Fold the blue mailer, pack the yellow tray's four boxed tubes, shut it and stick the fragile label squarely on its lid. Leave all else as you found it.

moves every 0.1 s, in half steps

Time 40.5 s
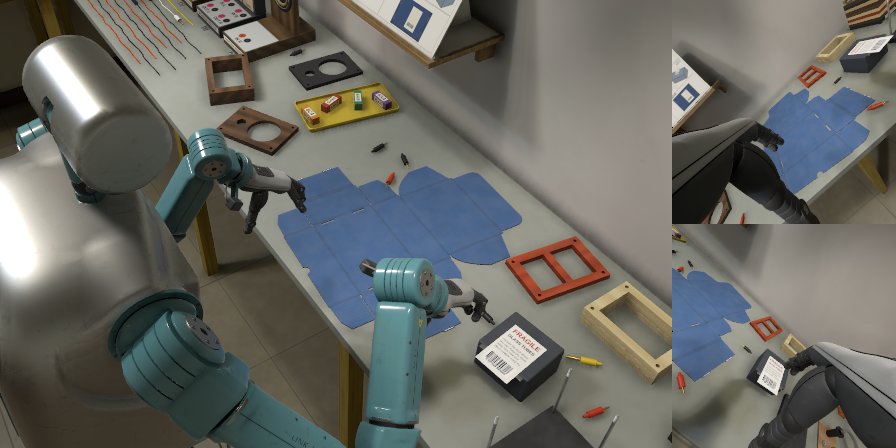C545 R544735425500600500584500554096t515488623i521606624m504606625e510723349 L469743496500600500416500446096t515512623i521394624m504394625e403750481

Rt500501500i500499500m500499500
Rt502511501m500485500
Rt503514502i500494502m500480501
Rt503517501i500491502m500482500
Ri500493501
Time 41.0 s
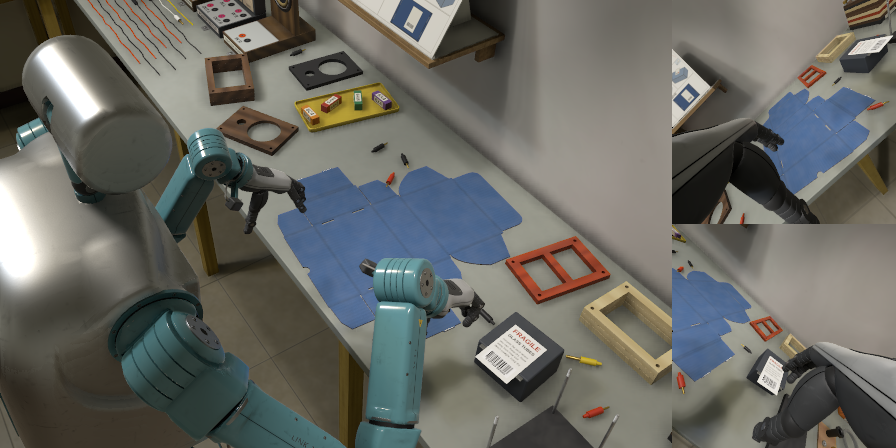C545 R544735425500600500584500554072t518505625i521597626m504586626e510723349 L469743495500600500416500446096t515512623i521394624m504394625e403750481

hold
Ri500496500
Ri500493500
Ri500493500
Ri500494500
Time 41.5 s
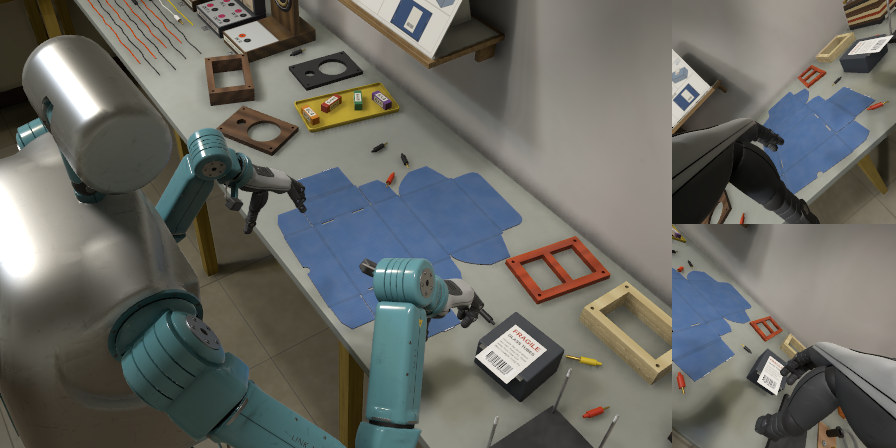C545 R544735425500600500584500554063t519508625i521589626m504584626e510723349 L469743496500600500416500446096t515512623i521394624m504394625e403750481

Ri500495499
Ri500496499
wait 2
B497503500
B489510501
B479520501
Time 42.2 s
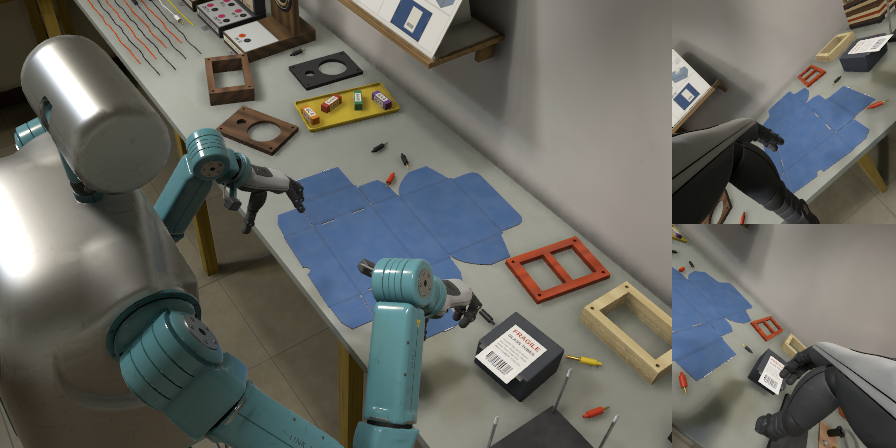C545 R542736425500600500584500554061t519509625i521584625m504584626e508723350 L467743496500600500416500446096t515512623i521394624m504394625e401750482

B470530502
B463537502
B459540502
B458541503
B460539503
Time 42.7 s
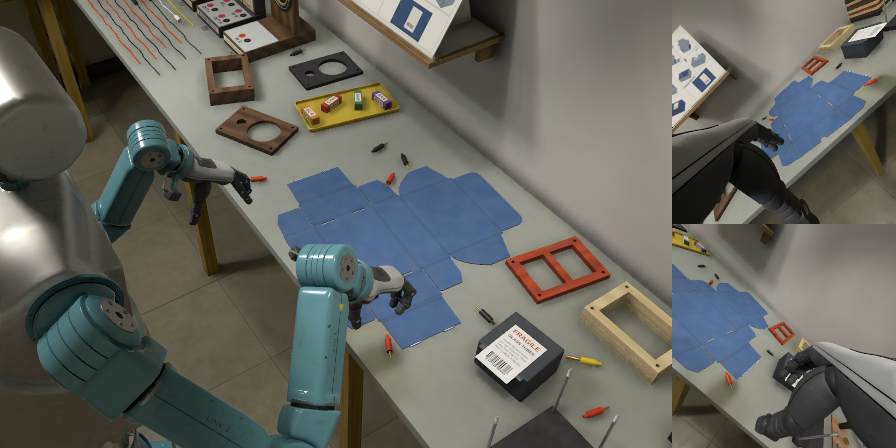C545 R514735432500600500584500555061t519508625i521584625m504584626e481723356 L438743502500600500416500445096t515512623i521394624m504394625e373750488

B464535502
B471528501
B481519501
B491509501
hold
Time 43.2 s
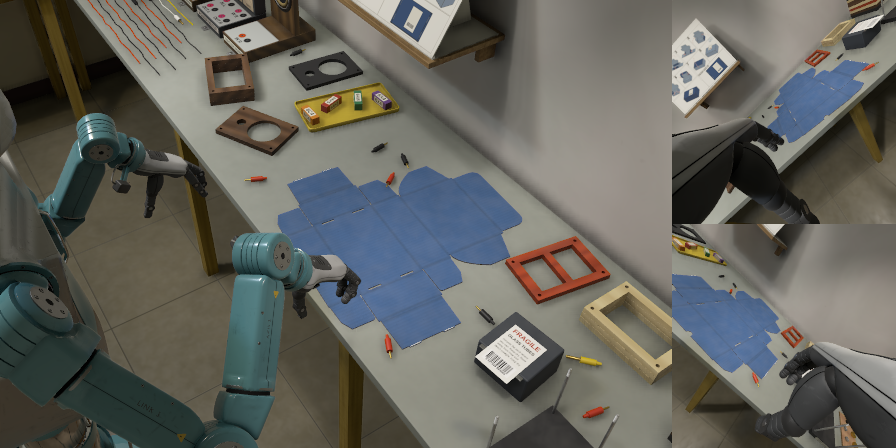C545 R494735437500600500583500555061t519508625i521584625m504584626e462723361 L418743506500600500417500445096t515512623i521394624m504394625e353750491

hold
hold
hold
hold
hold
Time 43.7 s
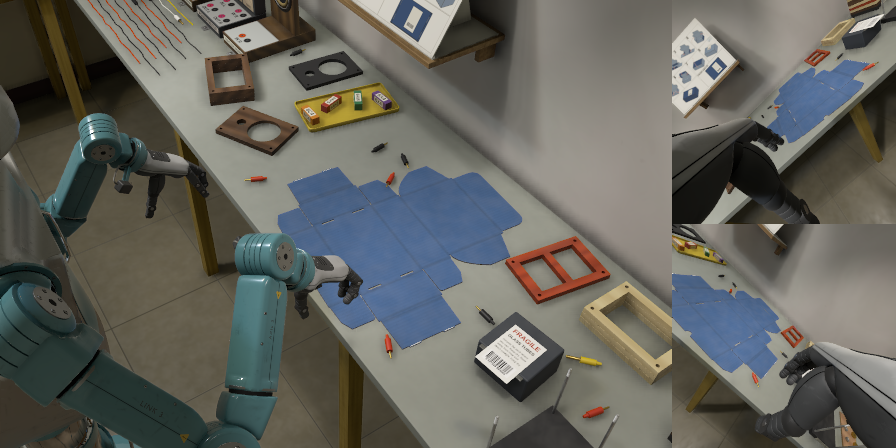C545 R495735437500600500583500555061t519508625i521584625m504584626e463723360 L419743506500600500417500445096t515512623i521394624m504394625e354750491

R510498510500512500500
R521494521501526498500
R527490529501532498500
R527492529501534498500
R528492527501536498500
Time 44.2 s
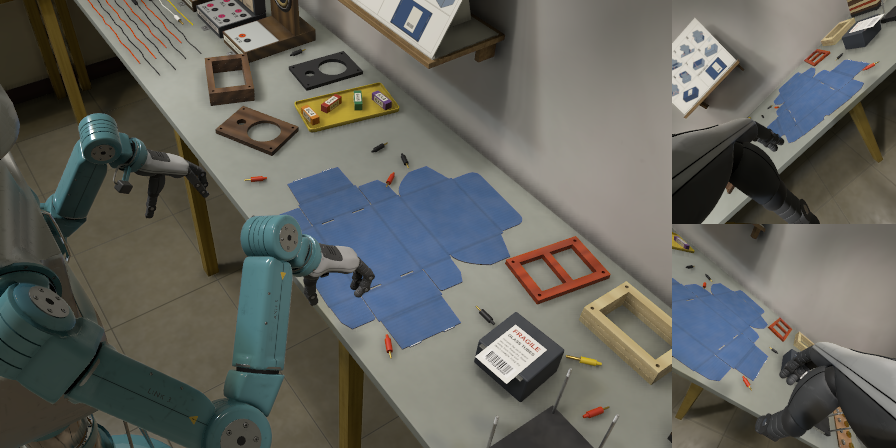C545 R500734442501600501593499537061t519509625i521584625m504584626e465723371 L419743506500600500417500445096t515512623i521394624m504394625e354750491

R530492528499536497500
R528492527498532499500
R523492524500528500500
R515496515501518498500
hold
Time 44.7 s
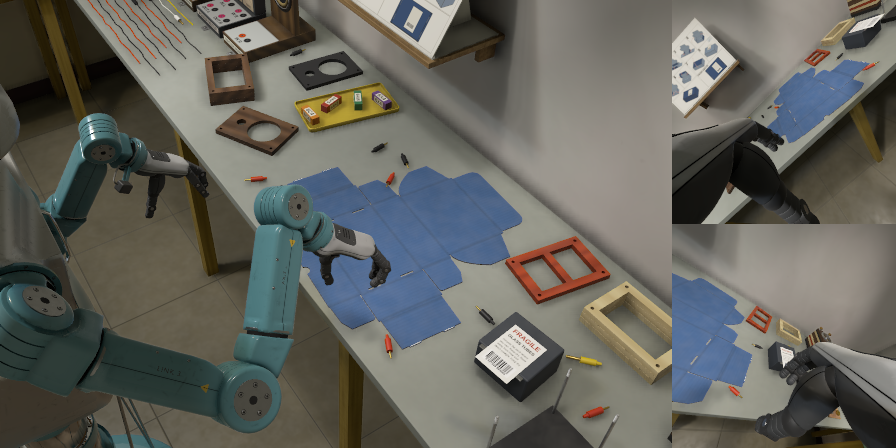C545 R506732448501600500599499511061t519509625i521584625m504584626e467721384 L419743506500600500417500445096t515512623i521394624m504394625e354750491

hold
hold
L503500499
L511498497501506498500
L528494490502514497500e510494519
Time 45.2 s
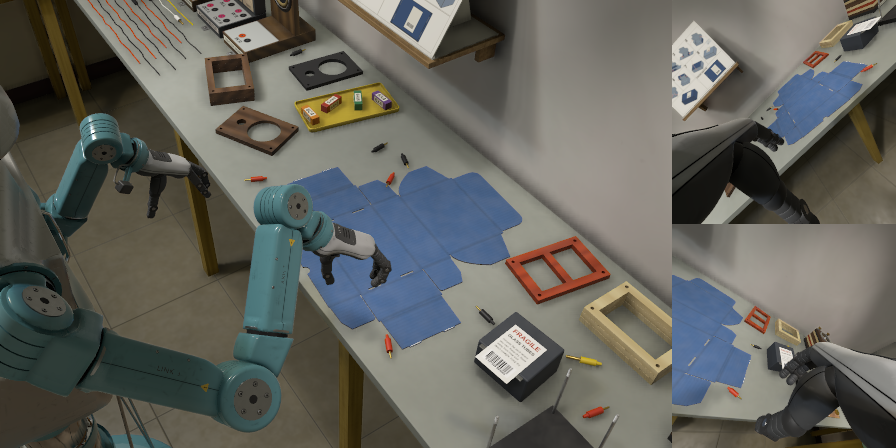C545 R507732448502600500599498510061t519509625i521584625m504584626e467721384 L421742506501600500415501447096t515512623i521394624m504394625e354750491

L548492483503522495500e519488536
L564492476506530494500e527482547
R500500500 L575492468506536494500e533476557
L579494461503540495500e536468568
L578502459501544498500e538458576
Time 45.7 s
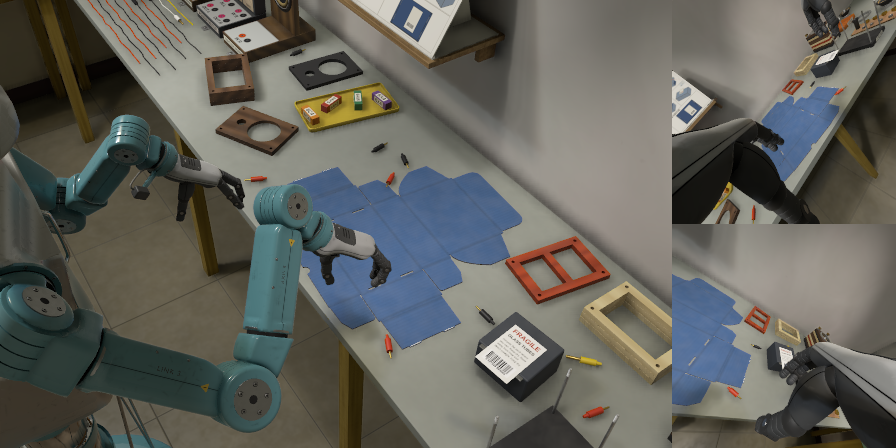C545 R507732448502600500599498510061t519509625i521584625m504584626e467721384 L439741498505600504403506475096t515512623i521394624m504394625e362745504

L573510463498542503500e537446582
L566518472493538508500e535434586
L554522489490530510500e532424586
L543524513487518516500e526416585
L536520538483506518500e519408581
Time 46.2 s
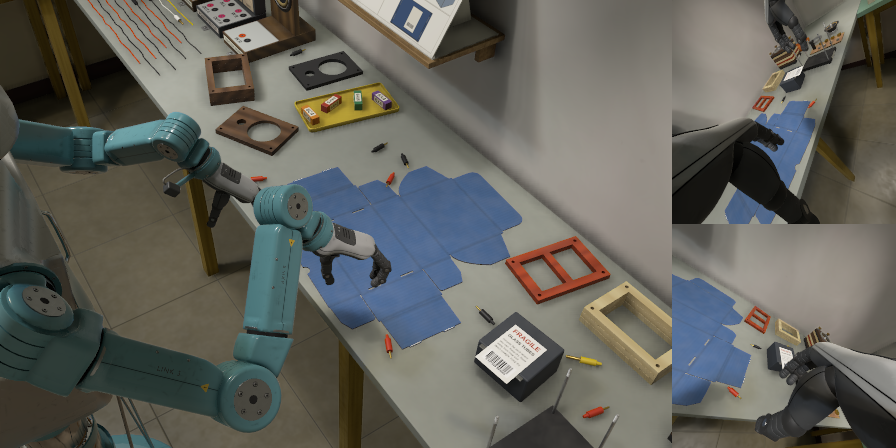C545 R507732448502600500599498510061t519509625i521584625m504584626e467721384 L453746495495600497400495501096t515512623i521394624m504394625e371727526

L531512560479494518500e510402577
L526498581476482514500e501402569
L524482600475472509500e492404560
L523468611475464504500e486408550
L521456615475460500500e482416540
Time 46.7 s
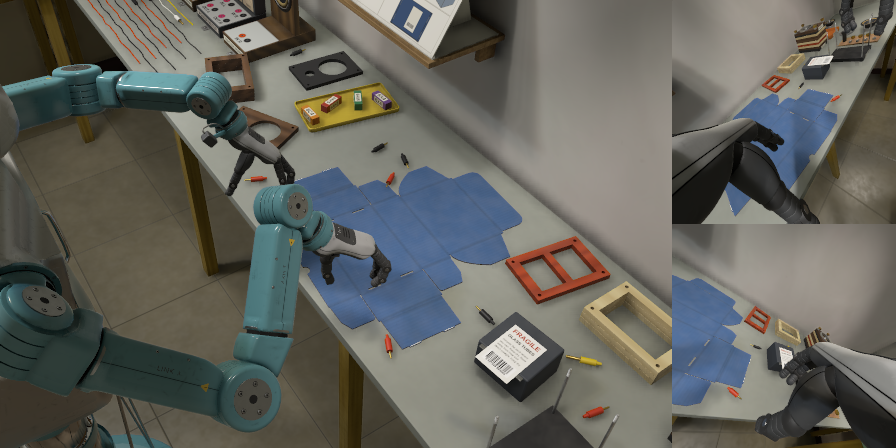C545 R507732448502600500599498510061t519509625i521584625m504584626e467721384 L460742518489596473403483482096t515512623i521394624m504394625e372702543

L518448613478460495500e479426534
L515446604480460491500e478436527
L511448591483466489500e478448520
L507454575487472490500e482460513
L503468552492480493500e489474508
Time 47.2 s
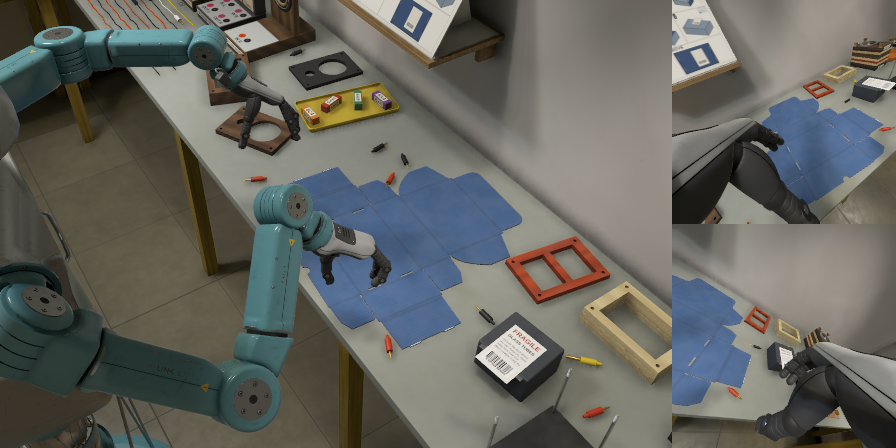C545 R507732448502600500599498510061t519509625i521584625m504584626e467721384 L464729541506590457412485456096t515512623i521394624m504394625e366686549

L502482526497490496500e495486504
L501494510
L499500502500500500500
hold
hold
R500502500
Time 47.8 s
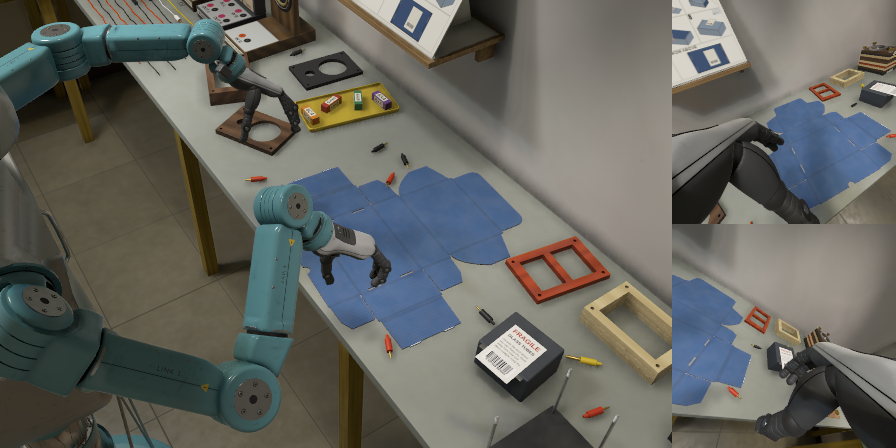C545 R507732448502600500599498510061t519509625i521584625m504584626e467721384 L464728544509590457413486454096t515512623i521394624m504394625e366684550

R502508501e497512505 L503508499e502520501
R502520501e495530509 L503522499e503542499
R500534500499500502500e496546511 L500536500e502560501
R500544500e496556511 L500542500e503566504
R500552500e494562510 L500552500e503572504
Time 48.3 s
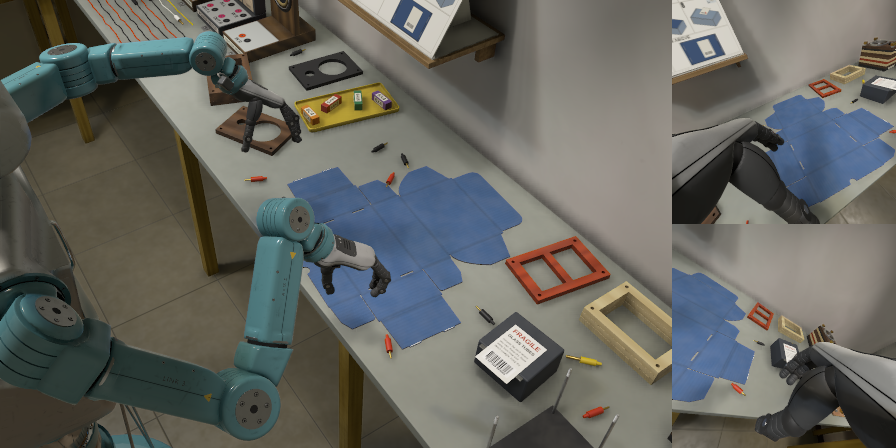C545 R507740448501600500599499510061t519509625i521584625m504584626e466730386 L464736544508590457413486454096t515512623i521394624m504394625e366695550

R502552501e494562510 L502554501e503570504
R500550500e497558510 L502552501e503566504
R500546500e500554509 L500546500e502560505
R500542500e502550508 L498540499499500502500e503554506
R500540500e502550508 L499540502e503554506
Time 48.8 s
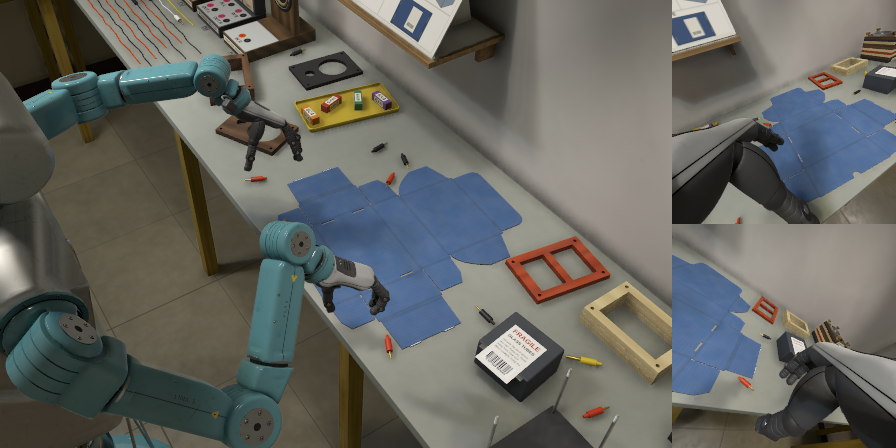C545 R507753448501600500599499510061t519509625i521584625m504584626e465745388 L464749544508590457413485454096t515512623i521394624m504394625e367712551

R500542500e505550507 L500544500e503556506
R502544501e516540495 L500546500e502558508
R502542501e529528484 L500544500e502558508
R500542500e535522478 L500540500e503558506
R498542499e533522482 L501540498e503556506
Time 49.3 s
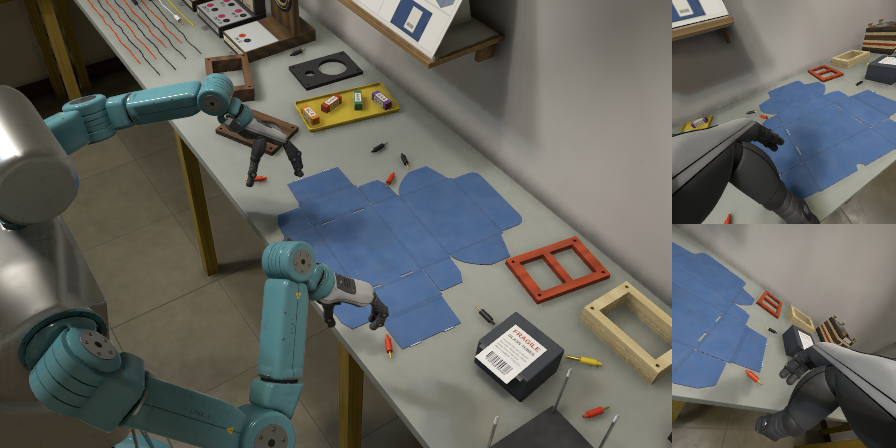C545 R507763448502600500599498510061t519508625i521584625m504584626e470755386 L464759544508590457413485454096t515512623i521394624m504394625e367728553

R500542500e530522482 L500542500e503556506
R500542500e529520484 L500542500e503556506
R500540500e528522486 L500540500e503556506
R500540500e527522488 L500540500e503558506
R500538500e526522489 L500538500e503558506
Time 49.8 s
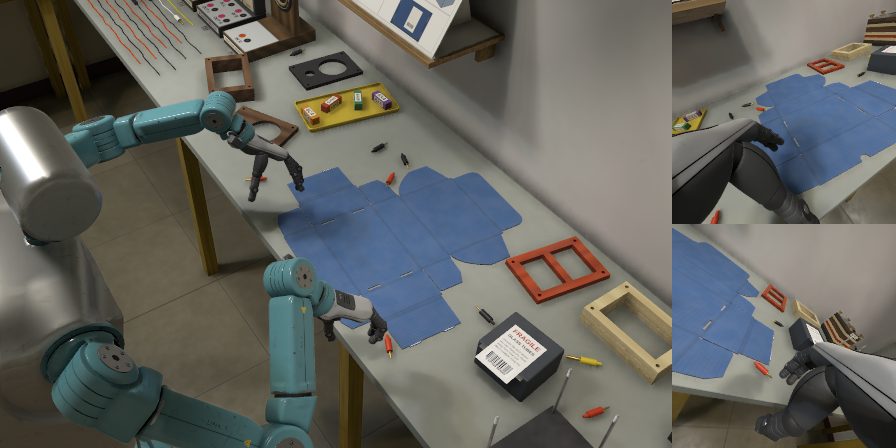C545 R507775448502600500599498510061t519508625i521584625m504584626e477761381 L464771544508590457413485454096t515512623i521394624m504394625e368743555

R501530498e526522494 L500530500e505556507
R498516499e522516498 L498516499501500498500e506544506
Re512506500 Le504526500
L498498499
hold
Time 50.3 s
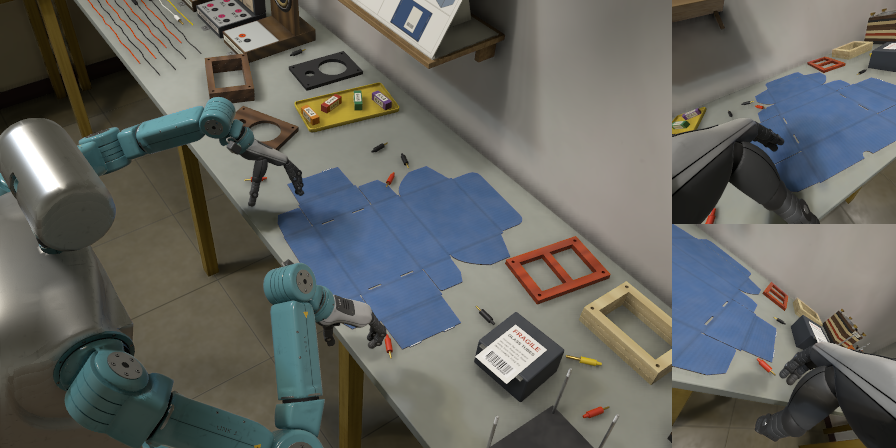C545 R507778448502600500599498510061t519509625i521584625m504584626e482764381 L464774544509590457413486453096t515512623i521394624m504394625e369752556

R501504498500500500500
hold
R503504502t497501500i500497501m500497500
R519510511500502500500t497503500i500495501m500495500
R540520522i500495500m500495500
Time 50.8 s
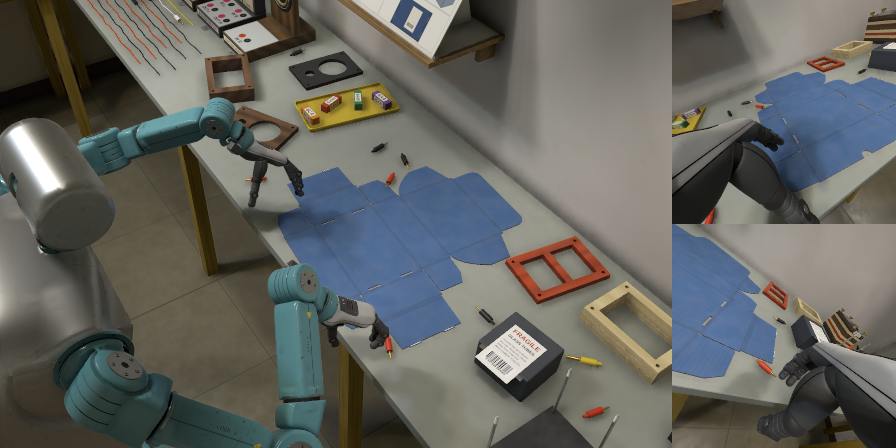C545 R510779449502600500600498509056t516510625i521581626m504580626e482764381 L464774543509590457413486453096t515512623i521394624m504394625e369752556

R559530533500504500500t499504500i500496500m500495500
R570538539i500494500m500495500
R566540534501504498500t499504500i500494500m500494500
R551542528t500504500i500494500m500494500
R530540516t500504500i500493500m500494500
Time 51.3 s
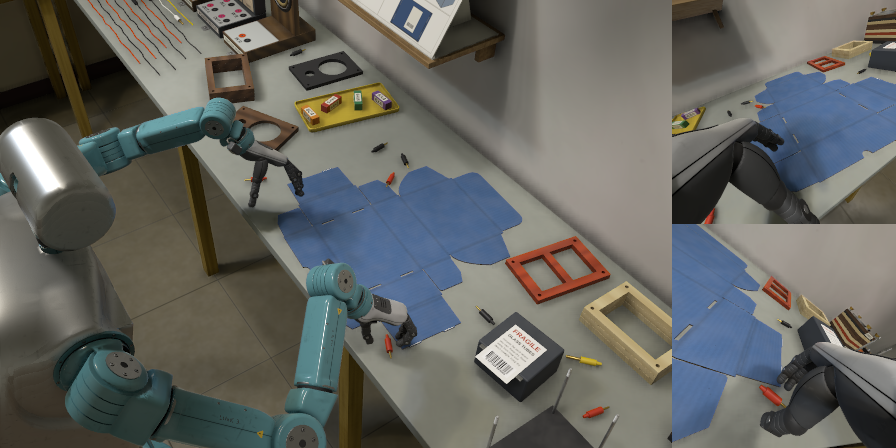C545 R525789458501600500600499507042t515515625i521572626m504572626e482764388 L464774543509590457413486453096t515512623i521394624m504394625e369752556

R512538507t500505500i500493500m500494500
R502524501t500505500i500493500m500494500
Rt500506500i500494500m500494500
Rt500506500i500493500m500494500
Rt500506499i500492499m500494499 L502502501
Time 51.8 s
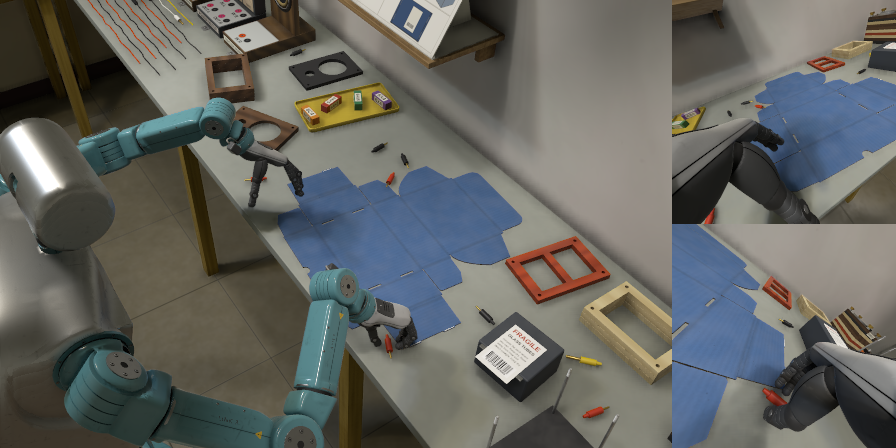C545 R526792458503600501600497507027t515522625i521566626m504563626e481766388 L464774543509590457413486453096t515512623i521394624m504394625e369752556

Rt500507500i500491499m500494500
Rt500506500i500490499m500495500
Rt500505500i500490499m500495500
Rt500506500i500488499m500494500
Rt500506500i500488498m500495500
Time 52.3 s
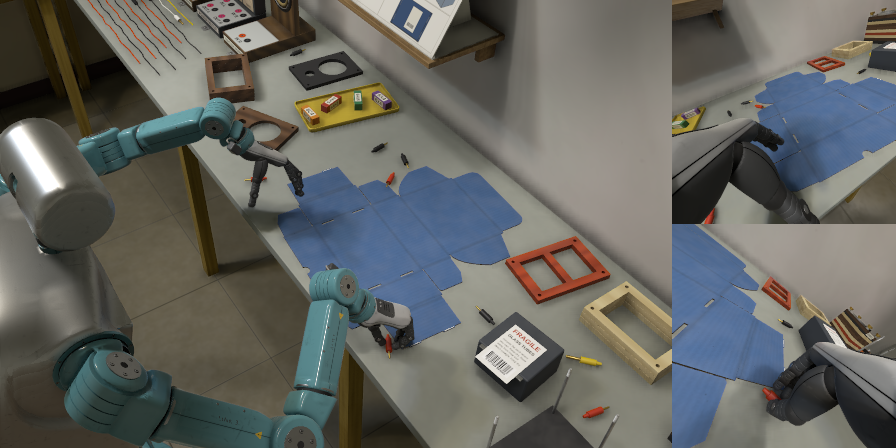C545 R526792458504600501600496506011t516532625i521560628m504554626e481766388 L464774543509590457413486453096t515512623i521394624m504394625e369752556

Rt499506500m500495500
Rt500504498i500491497m500498498
Rt500508497i500493498m500496497
Rt501510496
Ri499493498
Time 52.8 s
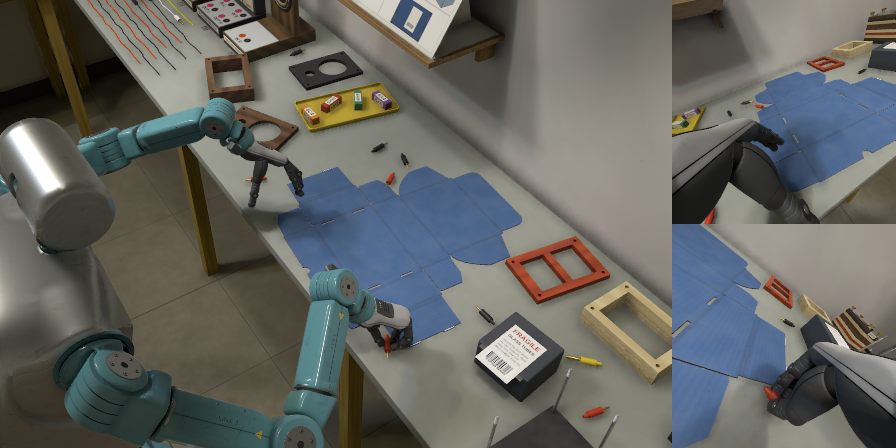C545 R526792458503600501600497507008t516532624i522555627m504554625e481766388 L464774544509590457413486453096t515512623i521394624m504394625e369752556

Rt501511497i499492497
R498506499
R498494499
R500482496e508486498
R517472477
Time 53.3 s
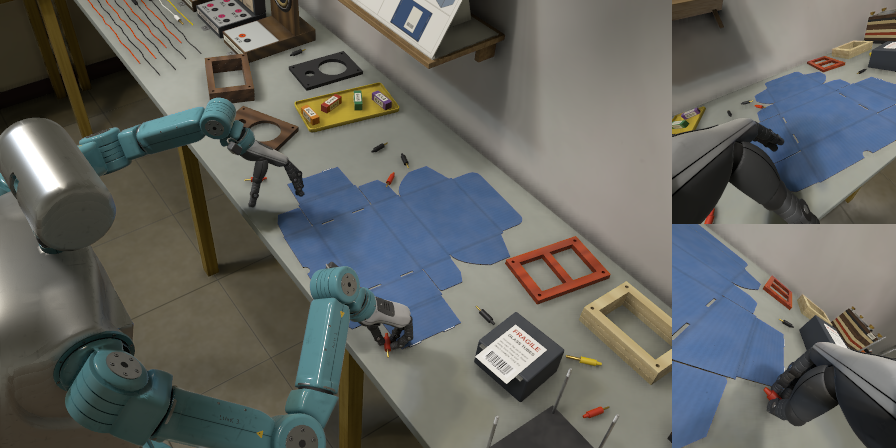C545 R526790457502600500600498507008t515532624i522554626m504554625e482765388 L464774544509590457413486453096t515512623i521394624m504394625e369752556

R535474453
R550486434500498500500
R558496425500496500500
R562500420t501512497m501495498
R559502423500498500500
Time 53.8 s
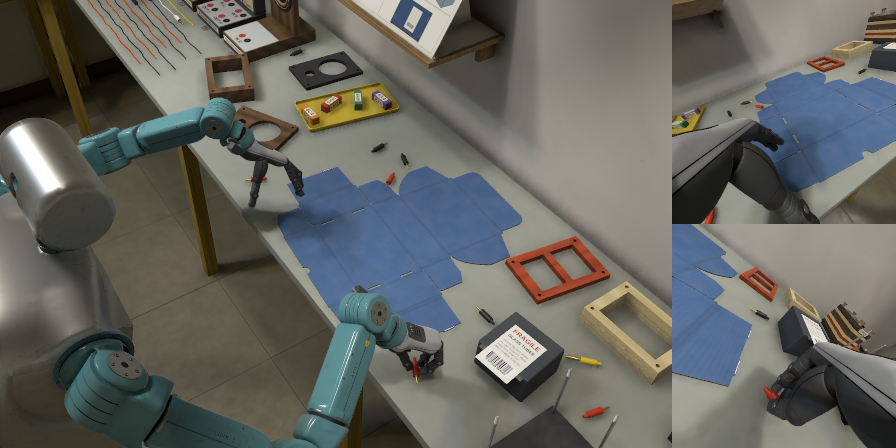C545 R540788439502600500600498509007t515532624i522554626m504554625e483761375 L464774544509590457413486453096t515512623i521394624m504394625e369752556

R542510445500498500500
R524522470500498500500
R511528488
R502528497
R497518501
